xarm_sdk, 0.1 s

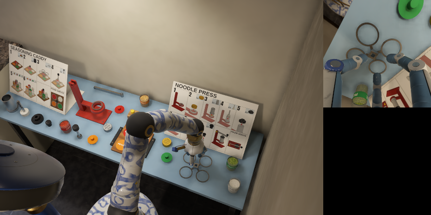R 430 -231 847, 1 0 -100, 99 -12 1, 44, tips 0 -30 146, 26 15 147, -26 15 147. Base. Camera -314 -253 2195, 60 13 -79, 14 -99 -5
arm.set_servo_cartesian([429.6, -230.7, 847.4, 179.6, 0.0, 83.3])
arm.set_gripper_position(262)
arm.move_thumb(0.0, -30.2, 146.4)
arm.move_index(25.5, 14.9, 146.9)
arm.move_middle(-25.9, 15.0, 146.6)
base.move(0.0, 0.0, 0.0)

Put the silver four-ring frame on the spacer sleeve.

arm.set_servo_cartesian([425.2, -246.6, 838.2, 179.5, 0.4, 83.0])
arm.set_gripper_position(264)
arm.move_thumb(0.0, -31.0, 147.2)
arm.move_index(25.7, 14.8, 146.9)
arm.move_middle(-26.0, 15.1, 146.6)
